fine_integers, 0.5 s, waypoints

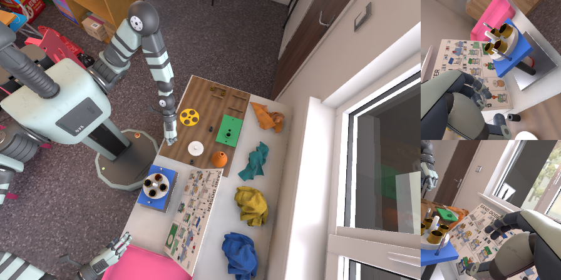R 534 -239 1006, -15 64 -75, 48 71 51, 50, tips 13 8 105, 20 71 105, 5 71 105, -8 34 55. L 395 192 958, 10 6 -99, -64 77 -2, 17, tips 14 -18 91, 14 -59 92, 5 -37 63, -8 -34 55. Base. Camera 677 -5 1829, -14 33 -93, 79 60 10
53352,-23868,100568,-6062,-26115,-9095,4954,1291,839,10479,2017,7050,10545,506,7056,10544,-829,3397,5515,39467,19231,95847,-10362,28422,342,1680,1380,-1845,9072,1390,-5916,9185,484,-3653,6282,-821,-3353,5513,0,0,0

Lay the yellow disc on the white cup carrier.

53350,-23782,100589,-6067,-26127,-9075,4959,1253,790,10481,2018,7075,10546,507,7085,10539,-830,3375,5502,35618,35991,86498,-13911,27785,308,1524,1377,-1998,9054,1401,-5954,9163,487,-3651,6283,-821,-3353,5613,-4,-21,0
